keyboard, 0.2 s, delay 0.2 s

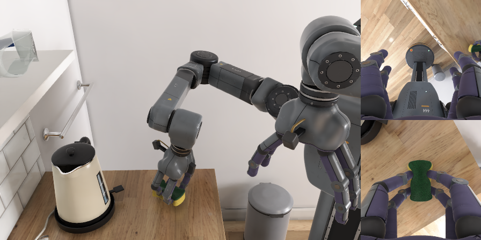R -44 688 760, -20 97 14, 58 0 81, 29, tips 22 -25 176, 22 23 175, -22 25 176, -22 -25 176. L 217 409 463, 0 100 0, -71 0 70, 151, tips 22 88 176, 22 -88 176, -22 -88 176, -22 88 176. Camera 1647, -1 50 87, 100 2 0

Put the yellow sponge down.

R> f4 x11
